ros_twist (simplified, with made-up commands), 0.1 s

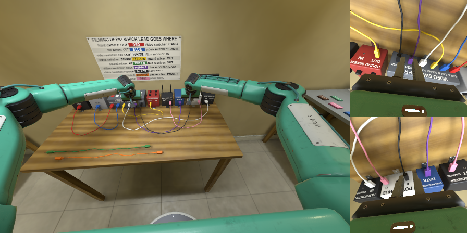R 801 -147 80, 43 -3 -90, 7 100 0, 23. L 797 218 82, 43 4 -90, -9 100 0, 19. Base. Head -4 43. Camera 139 -7 563, 73 -5 -69, -7 -100 0

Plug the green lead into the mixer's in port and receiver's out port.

right_twist: {linear: {x: -0.143, y: 0.138, z: -0.008}, angular: {x: 0.00, y: -0.01, z: -0.65}}
right_gripper: {position: 0.023}
left_twist: {linear: {x: -0.139, y: 0.188, z: 0.000}, angular: {x: 0.04, y: 0.08, z: 0.67}}
left_gripper: {position: 0.019}
cmd_vel: {linear: {x: 0.000, y: 0.000}, angular: {z: 0.00}}
head: {pan: 0.00, tilt: 0.00}
